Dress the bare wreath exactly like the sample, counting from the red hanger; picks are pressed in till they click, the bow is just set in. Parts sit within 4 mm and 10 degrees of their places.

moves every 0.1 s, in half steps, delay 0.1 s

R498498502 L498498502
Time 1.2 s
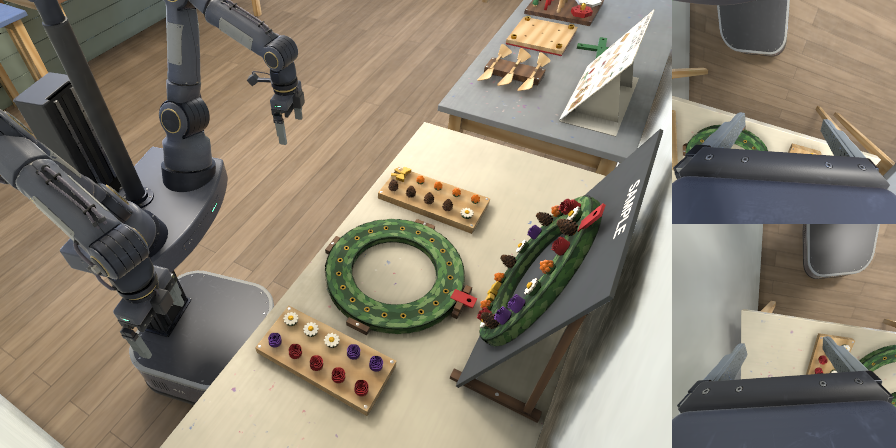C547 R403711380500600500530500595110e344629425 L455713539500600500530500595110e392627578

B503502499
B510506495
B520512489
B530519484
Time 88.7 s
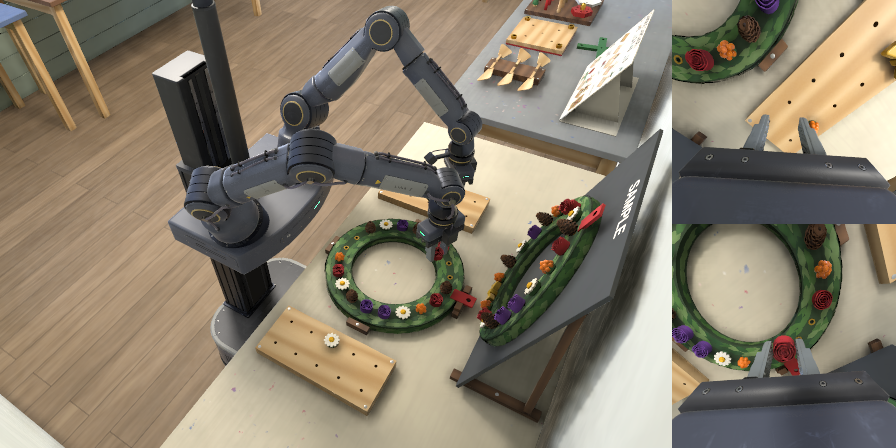C547 R551751455500600500585500553032e479662448 L571755515500600500483500598041e521645549

R538526535 L519522559500492500500
R518524516 L510524531500494498500
R504514502 L501514510
L498504502
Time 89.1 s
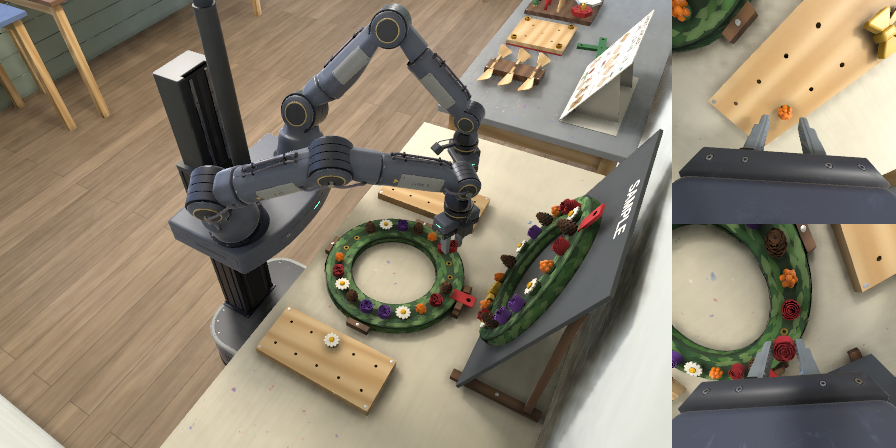C547 R560756463500600500585500553032e486672455 L576759529500600500477500597041e523647554

hold
R498498500
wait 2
R496498498 L496498498
R495498495 L497498496
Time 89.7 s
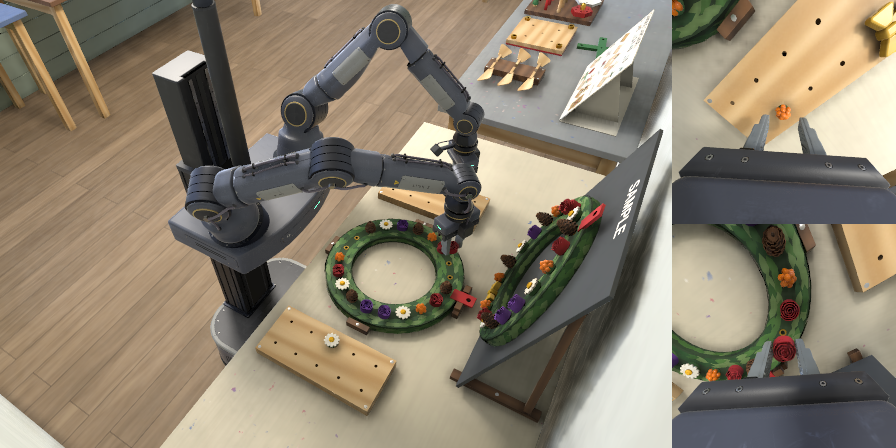C547 R561757464500600500585500553032e486673455 L576760529500600500477500597041e523648554

hold
hold
hold
R498522500 L498514500
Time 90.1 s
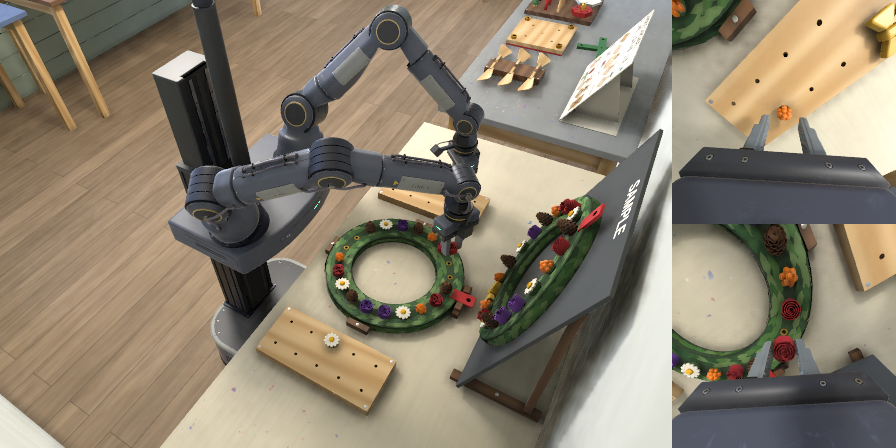C547 R560757463500600500585500553032e486673454 L576760529500600500477500597041e523648554

R498542500 L498532500
R498546500 L498542500e525526497
R498534498 L498536500
R496530500 L498524500
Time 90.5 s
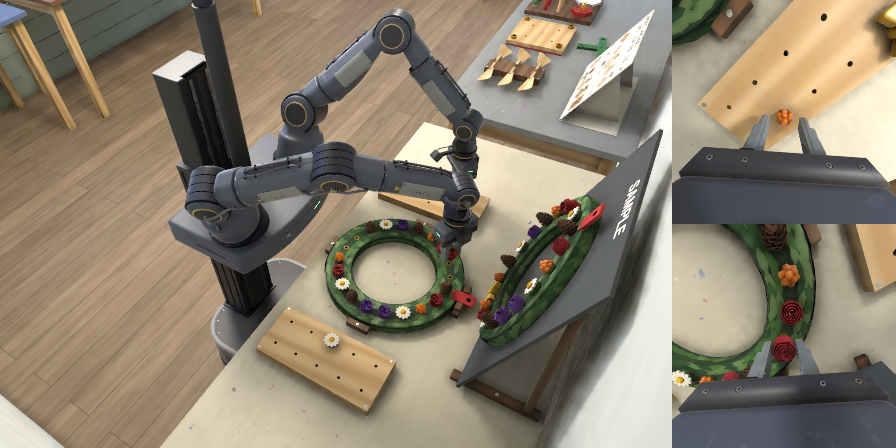C547 R561764463500600500585500553032e488676455 L576766529500600501477500597041e526651553

R496530500 L496514500500498500473
R496526500
R496520500 L498500500500500500500
R496516500
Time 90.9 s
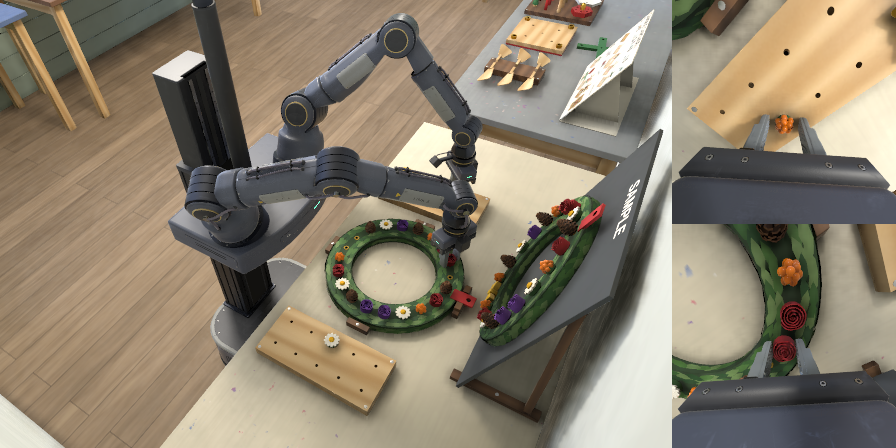C547 R561770463500600500585500553032e489679454 L575770529500600500476500597041e528653553

R496520500
hold
hold
hold
